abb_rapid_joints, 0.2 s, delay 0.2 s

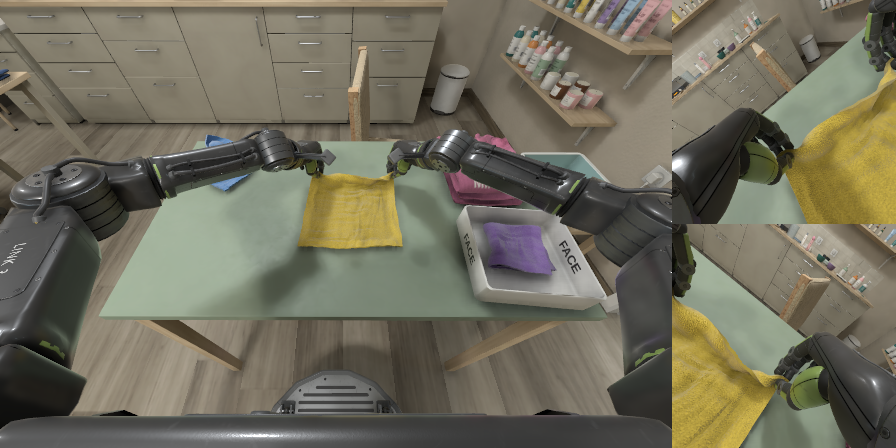R joints 75 41 -85 85 49 -42 49, 642 -160 51, 18 15 -97, 96 19 20, 2, tips 14 42 122, 22 58 125, 5 59 126, -12 52 122, -27 54 110. L joints 81 27 -93 82 44 -45 62, 639 51 52, 17 -15 -97, -95 23 -20, 0, tips 17 -44 122, 22 -60 126, 4 -57 125, -12 -53 122, -28 -55 109. Torso joints 359. Base. Head 0 52. Camera 99 -1 521, 61 0 -79, 0 -100 0
T_ROB_R: MoveAbsJ [75.0,40.7,-85.0,84.7,49.4,-42.1,48.8], vmax, fine, tool0;
T_ROB_R: g_MoveTo 1.6;
T_ROB_R: Set_thumb [14.1,42.2,122.0];
T_ROB_R: Set_index [21.6,58.4,125.4];
T_ROB_R: Set_middle [4.7,59.2,125.6];
T_ROB_R: Set_ring [-12.3,52.3,121.5];
T_ROB_R: Set_little [-27.3,54.3,109.6];
T_ROB_L: MoveAbsJ [80.6,27.2,-93.4,81.8,44.4,-44.8,61.9], vmax, fine, tool0;
T_ROB_L: g_MoveTo 0.0;
T_ROB_L: Set_thumb [17.1,-44.5,121.5];
T_ROB_L: Set_index [22.1,-59.8,125.6];
T_ROB_L: Set_middle [4.3,-57.3,124.9];
T_ROB_L: Set_ring [-12.2,-52.9,122.0];
T_ROB_L: Set_little [-28.0,-55.3,109.2];
Set_torso [359.4];
Set_base [0.0,0.0,0.0];
Set_head [-0.1,51.9];

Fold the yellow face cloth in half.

T_ROB_R: MoveAbsJ [76.2,44.3,-84.0,92.9,47.9,-46.8,52.0], vmax, fine, tool0;
T_ROB_R: g_MoveTo 0.0;
T_ROB_R: Set_thumb [17.3,57.1,115.9];
T_ROB_R: Set_index [20.2,45.9,120.6];
T_ROB_R: Set_middle [4.5,53.3,123.1];
T_ROB_R: Set_ring [-12.3,52.2,121.5];
T_ROB_R: Set_little [-27.2,54.2,109.6];
T_ROB_L: MoveAbsJ [82.9,30.9,-93.8,90.0,43.8,-48.5,65.3], vmax, fine, tool0;
T_ROB_L: Set_thumb [17.2,-57.7,115.6];
T_ROB_L: Set_index [20.4,-46.8,120.7];
T_ROB_L: Set_middle [4.5,-52.2,122.5];
T_ROB_L: Set_ring [-12.2,-52.8,122.0];
T_ROB_L: Set_little [-27.9,-55.7,109.2];
